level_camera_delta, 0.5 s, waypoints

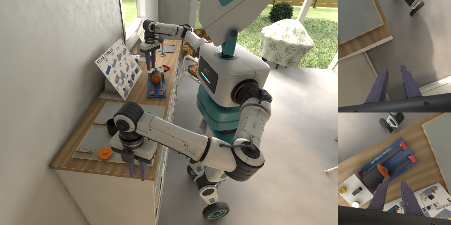R -107 573 1148, 0 100 -1, -66 -1 -75, 32. L -93 572 356, 0 100 0, 93 0 -37, 32. Base. Camera 750, 1 64 77, 100 -2 0

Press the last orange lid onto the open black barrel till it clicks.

R500500500500500500500 L501500499500500501500 B500500357
